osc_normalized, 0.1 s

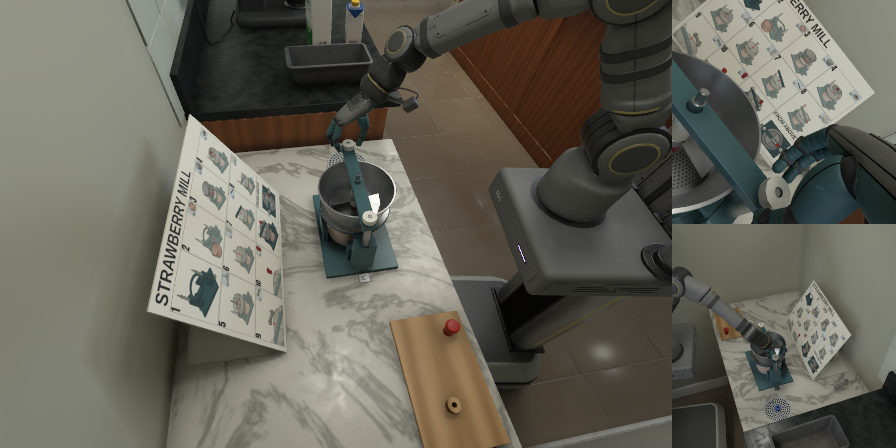R 526 -122 194, -1 -1 -100, 96 27 -1, 35, tips 13 16 104, 20 63 105, 5 63 105. Base. Camera 566 455 666, -2 -60 -80, -100 0 3

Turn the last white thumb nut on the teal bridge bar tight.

[0.001, 0.002, 0.003, 0.000, -0.009, 0.295, 0.14, 0.000, 0.000, 0.000, 0.000, 0.000, 0.000, 0.000, 0.000, 0.000, 0.000, 0.000, 0.000]
